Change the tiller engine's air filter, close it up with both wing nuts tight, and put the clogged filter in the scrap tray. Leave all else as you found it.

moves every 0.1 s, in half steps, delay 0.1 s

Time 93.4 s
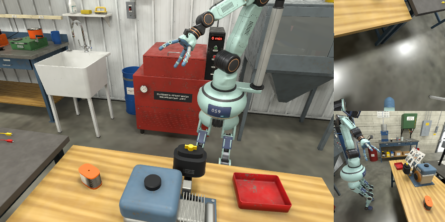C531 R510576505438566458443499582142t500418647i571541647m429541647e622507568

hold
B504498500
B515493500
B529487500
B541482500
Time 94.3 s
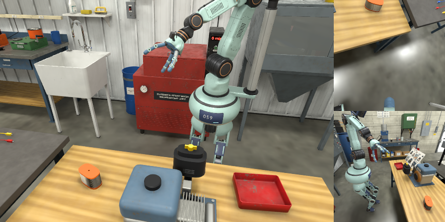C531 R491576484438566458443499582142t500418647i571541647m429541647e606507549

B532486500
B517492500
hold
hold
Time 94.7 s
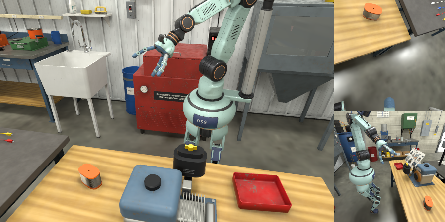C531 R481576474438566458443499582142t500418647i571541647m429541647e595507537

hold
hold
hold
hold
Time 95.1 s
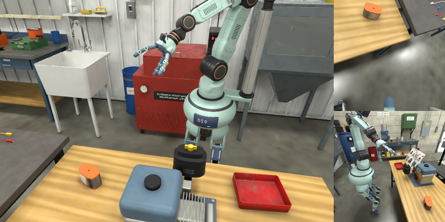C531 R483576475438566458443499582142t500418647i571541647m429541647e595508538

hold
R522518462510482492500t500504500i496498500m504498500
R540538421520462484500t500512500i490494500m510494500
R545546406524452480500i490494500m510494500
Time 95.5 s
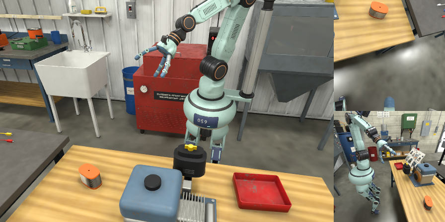C531 R486579469444570456436497577142t500421647i568540647m432540647e593507538

R548546405527450479500t500510499i491495499m509495499
R551544404531448481500t500507500i491495500m509495500
R552546403533446481500t500506500i490495500m510495500
R550546402535446482500t500505500i490494500m510494500
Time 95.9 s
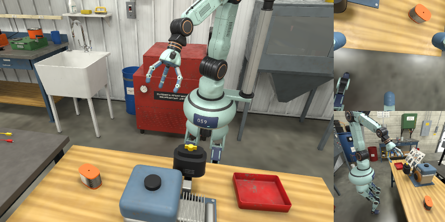C531 R497589449471586458412493547115t500434647i556532647m444532647e576503532

R549546403533446485500t500506500i490494500m510494500
R549546403534446488500t500507500i490494500m510494500
R551548404532448490500t500508500i490494500m510494500
R552550403531450491500t500508500i490494500m510494500
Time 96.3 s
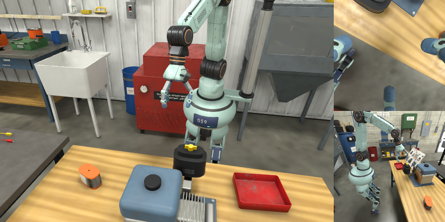C531 R509599429493597476400494508091t500441647i544525647m456525647e558505514

R552548403527454495500t500509500i490494500m510494500
R551546404523458498500t500509500i490494500m510494500
R549548411520462498500t500509500i495497500m505497500
R536550435512476500500t500512500i496498500m504498500
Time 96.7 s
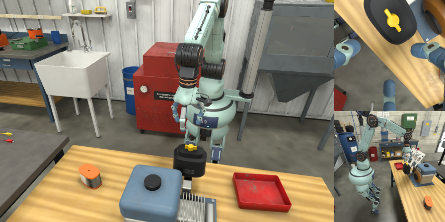C531 R520609409500600496404499474066t500452647i533519647m467519647e550514489

R521550463504488500500t500512500
R509528486500494500500t500507499i489494497m511494497
R501510498t500504500i499499500m501499500
hold
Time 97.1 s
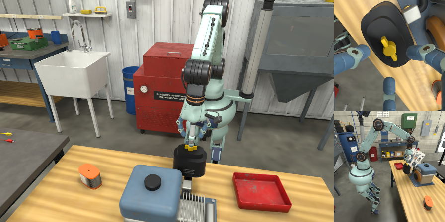C531 R524617402500600500407500465049t500464646i527515646m473515646e549522477

hold
R500510500500534500500
R498522499500566500500i501501500m499501500
R498532499500576500500
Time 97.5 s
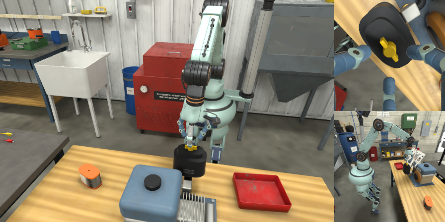C531 R524619402500600500402500481053t500465647i529517647m471517647e548522477

R498536499500576500500
R499532502500574500500
R499526502500570500500t500506500i495497500m505497500
R497514498500540500500t500503499i497498499m503498499
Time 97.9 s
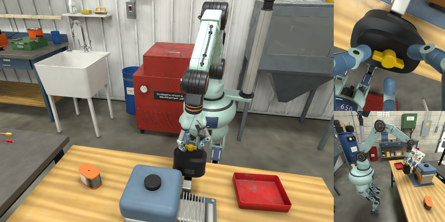C531 R524626402500600500407500537053t500465647i530517647m470517647e547524475

R492504495499506502500t500510497i488493496m512493496
R491500492499484502500t500505500i496497500m504497500
R493500493500472500500t500503501
R497500493500460500500t500501502i499500502m501500502
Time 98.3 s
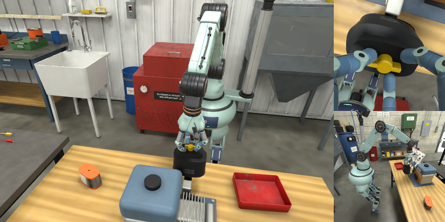C531 R522628400500600500408500540035t500474646i522512645m478512645e547525473

R502500494498452499500t500503499i496498499m504498499
R505500496498448499500t500512495i485492493m515491493
R504500498500446500500t500505498i495497498m505497498
R504500498500448500500t500506498i494497498m508496497
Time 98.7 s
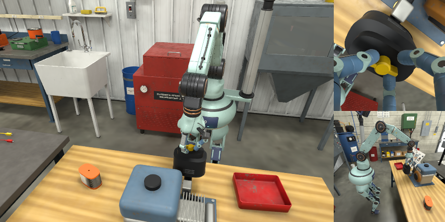C531 R523628399500600500400500504023t500479644i515509643m482510645e546526473

R505500496500448500500t500500501i503502502m502499500
R507500497500448500500
R506500499500444500500t500499501i503502502m501499500
R507500500500430500500
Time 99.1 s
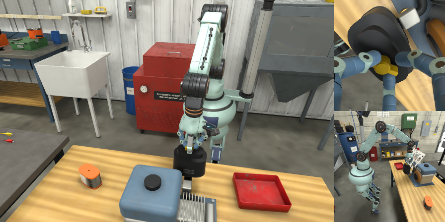C531 R524627399500600500406500465024t500479645i515509644m481510646e547526473

R509500501501422498500t500501500i500500501
R505500503501448498500t500501500i499499500m501500500
R501500506t500499500i500500499m499501500
R498500506t500496500i502501499m497502500
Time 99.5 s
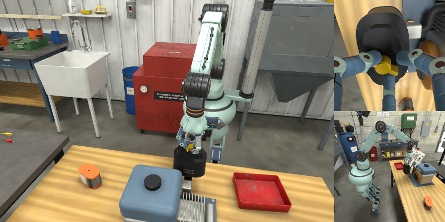C531 R525627399500600500430500429024t500480645i516509645m481511646e547525473

R496500510t500493500i505503500m495502500
R497498512t500485501i511506501m490505500
R499498509t500484502i511506502
R514498492t500486501
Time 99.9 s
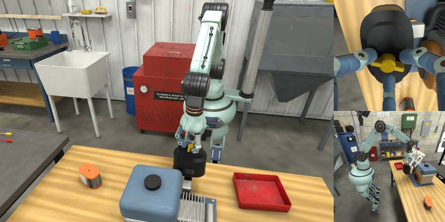C531 R524627401500600500429500429041t500470646i522513645m475514646e547525474

R522500473t500496501i505503501m497502501
R490500470500498500500t500502500
R451500483t500504500
R447500524498498499500t500503500i501501500
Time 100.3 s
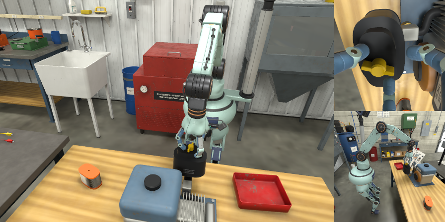C531 R524627397500600501430501429054t500463647i529517646m470517647e548526471

R472500560
R513498565499496502500t500504499
R552498542
R563500495502498501500t500501500
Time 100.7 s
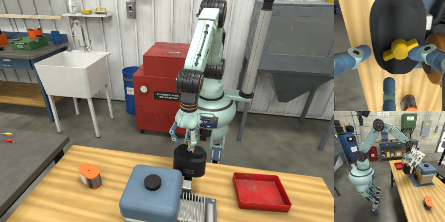C531 R522627407500600499431499427055t500465646i529523647m470517647e546522477

R555502457503496499500i498494500
R513500438i499494500
R466500441500498500500i500497500
R438500475498496499500i501498500m506502499
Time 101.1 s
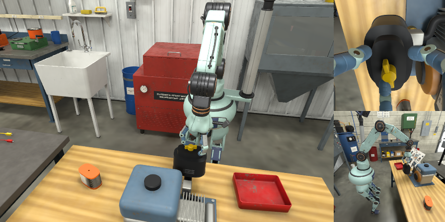C531 R528627399500600501432500426055t500466647i529518647m464513647e549524474

R436502519m505503499
R468500555
R504498569499496502500m501501500
R545498545
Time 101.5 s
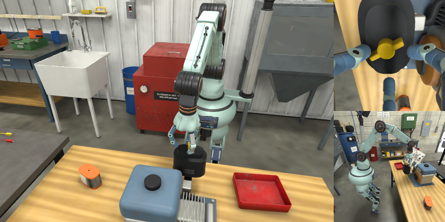C531 R519627404501600500434500425053t500465647i530517647m471517646e545525474

R568500505
R554502463503496499500i498494499
R520500435i499494499
R471502444i499498500
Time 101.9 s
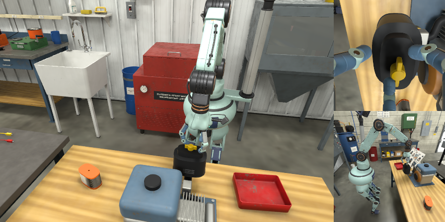C531 R530627402500600500435500424054t500466647i530518647m468515647e550522476

R440502467498496499500i500499500m505502500
R439500514m505502500
R460498553m502501500
R499498566499496502500m501501500
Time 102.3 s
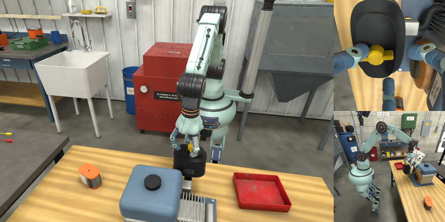C531 R520627399501600500437501423054t500463647i530517647m470516647e546527472

R542500553
R563500509
R562500468503496499500i498495500
R523500441i499494500
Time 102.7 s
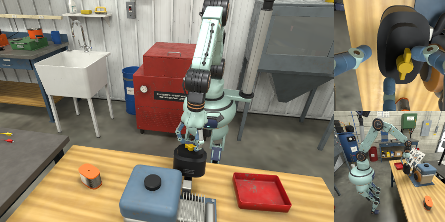C531 R528627406500600500438500422054t500466647i530520647m470517647e549521478

R482502439i500498500
R468502480498498499500m504502500
R474500526m505503499
R486498534
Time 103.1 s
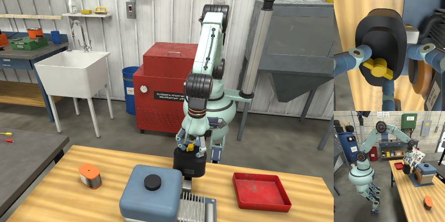C531 R525627399500600500439500420054t500466647i530517647m469516647e548526472

hold
hold
R499500497
R504500498
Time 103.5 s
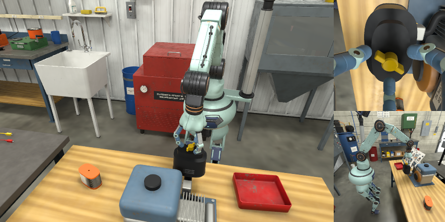C531 R524627402500600500440500420053t500466647i530517647m471517646e548524475

R517500487
R524500473
R492500467
R453500477500498500500
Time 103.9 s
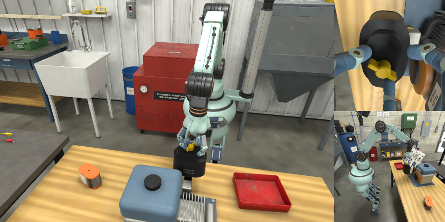C531 R527627398500600500440500420053t500466647i530517647m470516646e548525473

R446502518
R465500556500496500500
R504498564
R546498548
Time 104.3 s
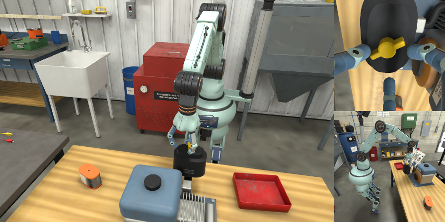C531 R519627403500600500441500419053t500465647i530517647m470517646e545525474

R565500506502496501500
R558502464i498495499
R518500438i499495499
R474500436500498500500i500499500
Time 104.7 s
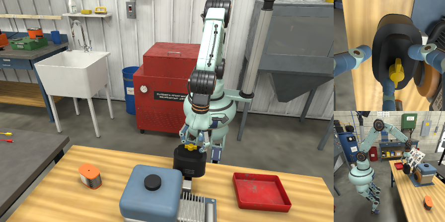C531 R530627402500600501442500418055t500466647i530518647m466514646e550522476

R442502468498496499500m505502500
R433502512498496499500m505503500
R461498554m502501500
R496498571499496502500m501501500
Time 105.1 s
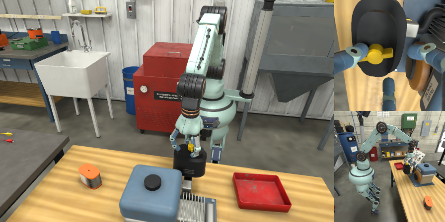C531 R519627399500600501444501417055t500463647i530517647m470517646e545527471

R541498547
R566500511500496500500
R558502468i498495499
R527500439i499494499
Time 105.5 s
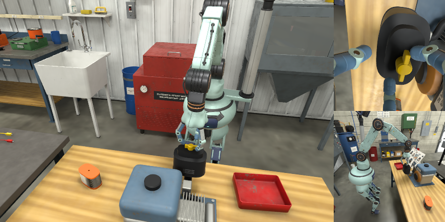C531 R528627406500600500446500416054t500466647i531519647m471517646e549521478

R477500438501498498500i499498500
R444502458500496500500m505501500
R436502507500496500500i500501500m506502500
R454498551500496500500m502501500
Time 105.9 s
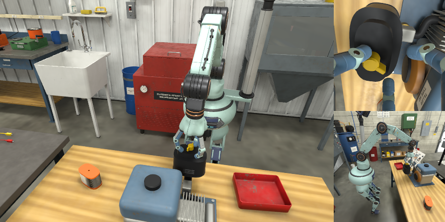C531 R523627396500600501447501415055t500463647i530517647m469516647e547528470

R492498566
R538498557t500503499
R564500514500496500500t500501500
R565500475t500499500i499495500
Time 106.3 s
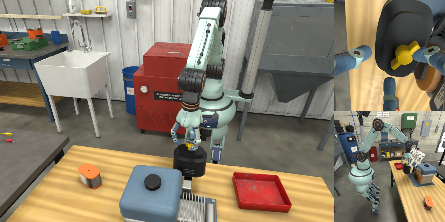C531 R524626407500600500449500414055t500466646i530524647m471517647e547522478

R526500443t500499500i499494500
R483500433500498500500i500498500
R448502458498496499500m505502499
R433502501500496500500m505503499
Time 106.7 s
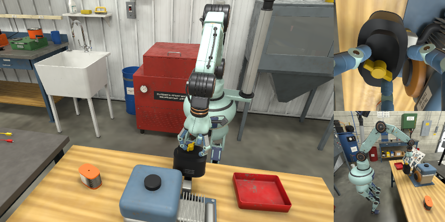C531 R526626396500600501450501413054t500465647i529517647m468516647e549526472

R453498544500496500500m502501500
R486498567t500505499m501501500
R531498555499496502500
R563500523t500501500
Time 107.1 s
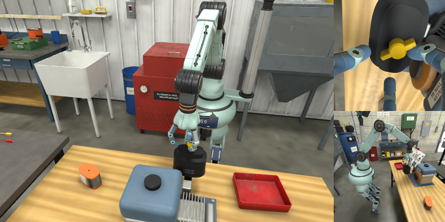C531 R520626405500600500452500412054t500465646i530520647m471518646e546524475

R563502478i499495499
R536500442501496498500i500495499
R487500438i500498500
R451502450498496499500m505501500
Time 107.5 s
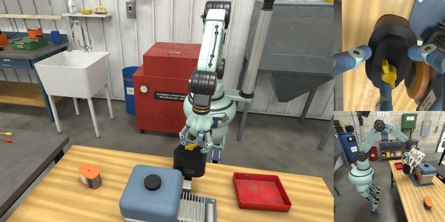C531 R529626400500600501454501411056t500466646i529518646m463514647e550523475

R437502496m506502499
R446498537500498500500m502501500
R488498537m501501500
R533500516t500503499
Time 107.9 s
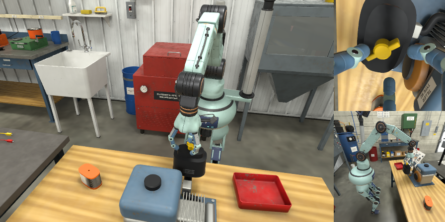C531 R519626401500600501455501410054t500464647i530517647m470517646e545526472

R537500502t500501500
R516500501
hold
hold
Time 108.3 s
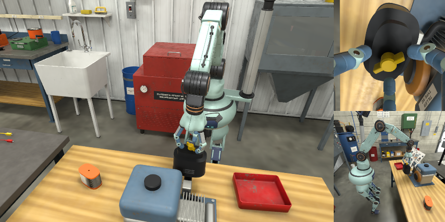C531 R524626401500600501456500410053t500466647i530517647m470517647e548524474

R500502500500528500500
R500504500500556500500
R498504499500566500500
R497502498499562502500t500505500i495498500m504497500
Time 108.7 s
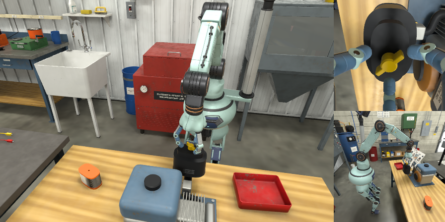C531 R524627402500600501434501425053t500466647i530517647m470517647e547524474

R498500499499536502500
R500500500500508500500t500505500i495498500m504498500
R500500500500496500500t500505500i495497500m504498500
R500500500500494500500t500505500i496497500m504498500
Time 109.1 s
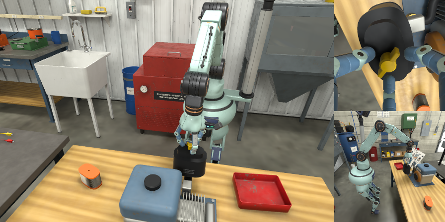C531 R524627401500600500419500441043t500471647i525515647m474515647e547524474

R500500500500494500500t500505500i496497500m504498500
R500500500500488500500t500505500i495497500m504498500
R500498500500454500500t500505500i495497500m504498500
R500498500498416499500t500505500i495497500m504498500
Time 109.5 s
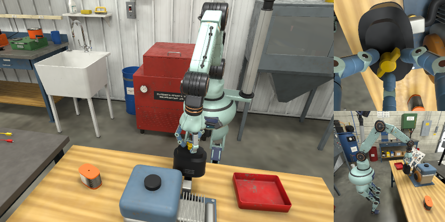C531 R524627401500600500426500433032t500477647i520512647m479513647e547524474

R501498498499398497500t500505500i495496500m504497500
R503498499501394498500t500501500i495495499m504497500
R502500501500396500500i494495499m504497500
R502498501500396500500t500500499i493494498m504498500
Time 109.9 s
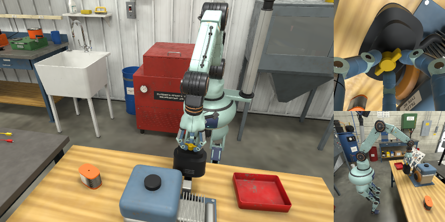C531 R524627401500600500491500400025t500480647i517512648m483510647e547524474

R502498501500396500500m505498500
R502498501500394500500i494496499m505498500
R502498501500394500500i499499500m502499500
R502496501498394499500t500506498i492495496m507496496
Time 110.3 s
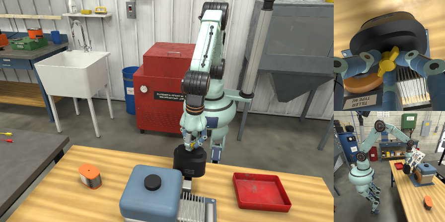C531 R524626401500600500565500424019t500479647i513508648m486508647e548524474

R501494503498396499500t500512495i485491490m513492491
R499494502500404500500t500516492i480488486m518489487
R500490500500440500500t500515493m517490489
R500484500500478500500i482489489
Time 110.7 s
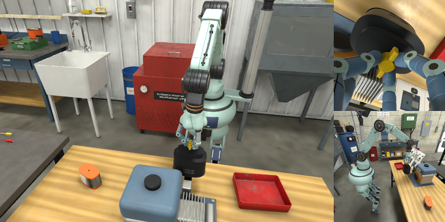C531 R524625402500600500599500486015t500481646i511507646m488507645e548523475

R500476500t500512494i485491491m513492492
R500472500t500510495i488492493m510494494
R500482500t500510496
R500494500
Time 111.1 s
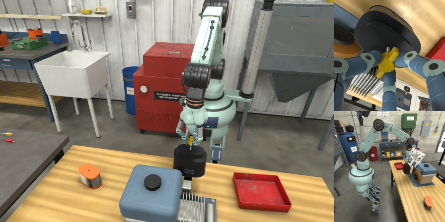C531 R524620402500600499600500490015t500481646i511507646m488507645e548522477

Rm511493494
hold
R492500502500502500500
R451502507499506502500
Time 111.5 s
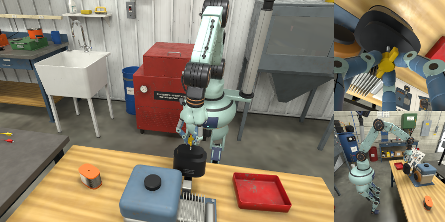C531 R524620402500600500599500490015t500481646i511507646m488507645e548522477

R409506513498510503500
R393524515499512502500
R399544514500508500500
R407564512503504499500t500512494i487490492m513492493
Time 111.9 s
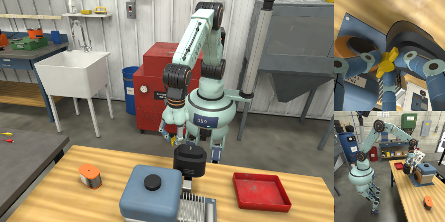C531 R506623404499600499599501483015t500481646i511507646m488507646e542524476

R413574511506502499500t500512495i488491493m512493494
R414580512t500513494i486490491m513492492
R416582513501500498500t500514493i484489489m515491491
R416582513t500515493i483488489m516490490
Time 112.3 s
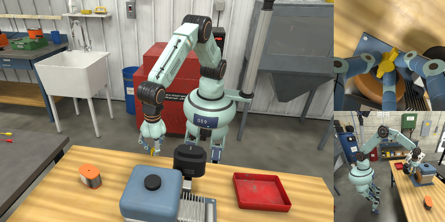C531 R486640407501600502598499482015t500481646i511507646m488507646e530535470

R417582512
R414582512
R416582513498502503500
R424580511
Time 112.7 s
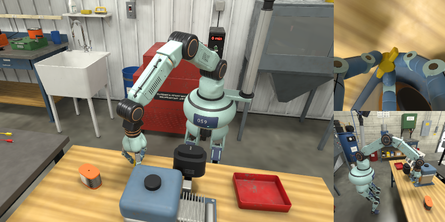C531 R468658409502600502598499482015t500481646i511507646m488507646e517551466

R435580509496502502500
R461574506
R485566502
R496548500
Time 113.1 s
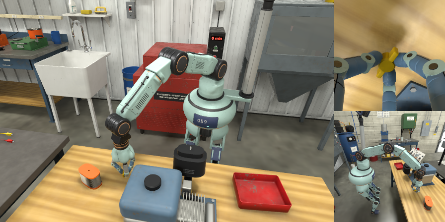C531 R456675411501600501598499480015t500481646i511507646m488507646e507566464

R500530500t500511495i488491492m512492493
R500514500t500504499i496497498m504497498
Rt500499500i501500500m499501500
Rt500497500i503502500m497502500
